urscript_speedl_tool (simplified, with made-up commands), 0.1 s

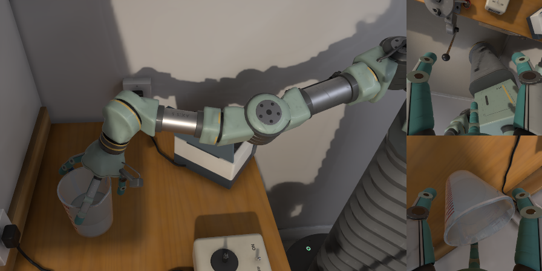R -220 674 503, -41 90 -16, -78 -44 -45, 142, tips 0 -82 146, 71 41 146, -71 41 146. L 432 283 332, 0 100 0, -80 0 60, 142, tips 0 82 147, 71 -41 147, -71 -41 147. Camera 786, 5 69 73, 100 -7 0

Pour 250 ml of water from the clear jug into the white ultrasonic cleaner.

right: speedl(in_tool([0.000, -0.005, 0.005, 0.00, 0.00, 0.00]), a=5)
right: rq_move(0)
right: set_thumb([0.000, 0.000, 0.000])
right: set_index([0.000, 0.000, 0.000])
right: set_middle([0.000, 0.000, 0.000])
left: speedl(in_tool([0.000, 0.000, 0.000, 0.00, 0.00, 0.00]), a=5)
left: rq_move(0)
left: set_thumb([0.000, 0.000, 0.000])
left: set_index([0.000, 0.000, 0.000])
left: set_middle([0.000, 0.000, 0.000])
